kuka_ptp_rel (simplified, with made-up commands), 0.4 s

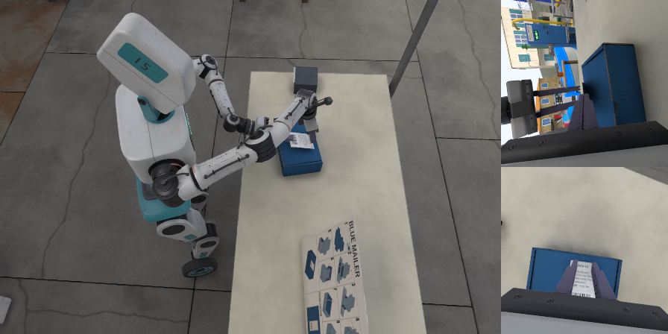R joints 99 -6 -121 44 110 -68 54, 630 -9 929, 21 -3 -98, -13 -99 1, 34. L joints 54 33 -92 116 -18 -64 1, 537 8 926, 88 -34 -33, -33 4 -94, 0. Torso joints 386. Base. Camera 194 -774 2208, 10 47 -87, 96 -26 -3

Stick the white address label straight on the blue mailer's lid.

R: PTP_REL {A1 -1.89, A2 0.34, A3 -0.57, A4 1.64, A5 -1.73, A6 2.19, A7 1.86}
L: PTP_REL {A1 -2.41, A2 -0.10, A3 -0.88, A4 -1.32, A5 -3.49, A6 0.70, A7 1.61}
L: GRIP(5.0)
